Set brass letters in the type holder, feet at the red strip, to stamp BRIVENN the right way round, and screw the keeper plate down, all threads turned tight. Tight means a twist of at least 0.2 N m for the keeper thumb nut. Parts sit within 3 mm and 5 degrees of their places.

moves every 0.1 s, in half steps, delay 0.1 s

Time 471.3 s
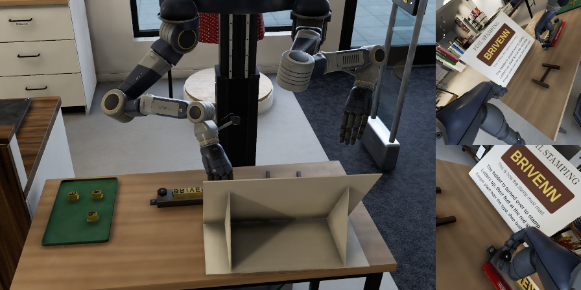C532 R503722537500600500542500409016t523529624i525560625m507560625r490543556l478542551e421682594 L601693569500600500544500590096t515512623i521394624m504394625r487393622l472396602e553635554

Rt502531487
Rm501489494
hold
Rt501527490i496484494m501491496
Rt500512497i498493498m500496498
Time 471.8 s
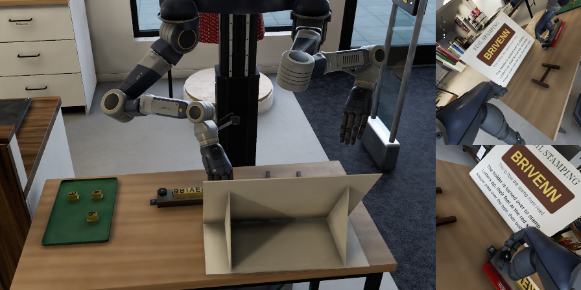C532 R503722537500600500542500409016t521529624i524561625m505558624r490543556l478542551e421682594 L601693569500600500544500590096t515512623i521394624m504394625r487393622l472396602e553635554

Rt500499500i500501500m499500500
Rt500498500i501502500m499501500
Rt500498500i500503500m499502500
Rt500497500i500504500m499504500
R502500502t498491500i500511500m500513500r500498503l500499503
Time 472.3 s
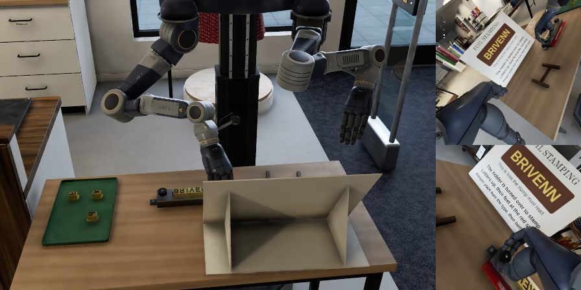C532 R503722537500600500542500409021t521526624i525564626m504560625r490543556l478542551e421682594 L601693569500600500544500590096t515512623i521394624m504394625r487393622l472396602e553635554

Rt496484500i499519500m501521501r501497504
Rt495479500i499524500m502526501r500498506l501498506
Rt496479500i500530498m502524500r500500504
Ri500516499r500500503l500500503
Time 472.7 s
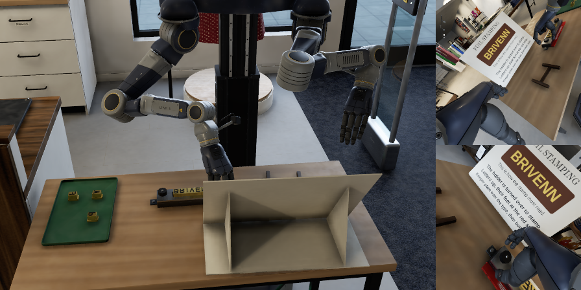C532 R503722537500600500542500409063t517508625i524586626m505585626r490540561l478540556e421682594 L601693569500600500544500590096t515512623i521394624m504394625r487393622l472396602e553635554

Ri500505500r500500502l500500502
Rt499499500r500500502
Rr500500502
R500498502r500500502l501500501
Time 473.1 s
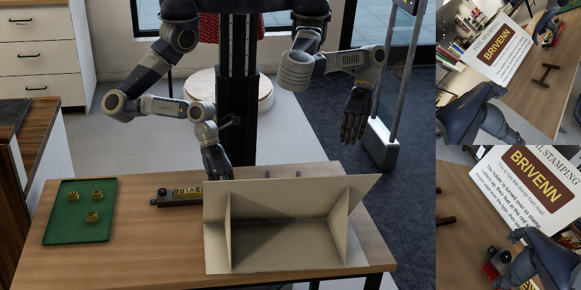C532 R503722537500600500542500409084t515497625i524596625m506596625r490540564l478539558e421682594 L601693569500600500544500590096t515512623i521394624m504394625r487393622l472396602e553635554

R500490504
R500480506500502500500
R496460512
R488438520
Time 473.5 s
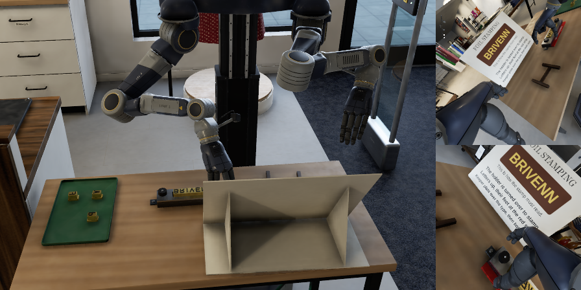C532 R503719537500600500541500409083t515498625i524596626m506596625r490540566l479539559e421682594 L601693569500600500544500590096t515512623i521394624m504394625r487393622l472396602e553635554

R476428534
R465428550
R457436559
R455448561e464472540
